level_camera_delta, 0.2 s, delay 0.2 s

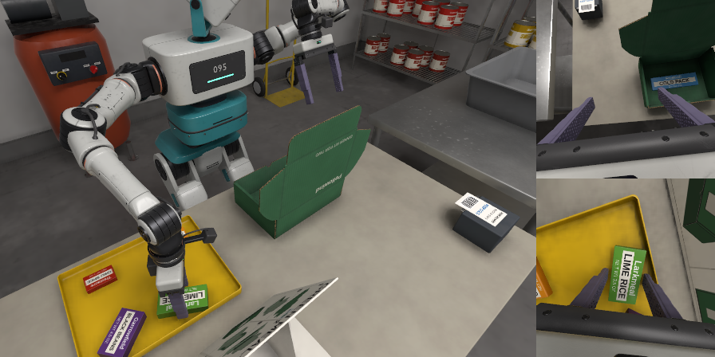R -193 704 389, 0 100 0, 19 0 -98, 69. L 185 454 946, 30 89 -35, -76 0 -64, 128. Base. Camera 734, 1 65 76, 100 -1 0

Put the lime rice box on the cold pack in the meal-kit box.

R500512499500500500489 L500500500 B500500500
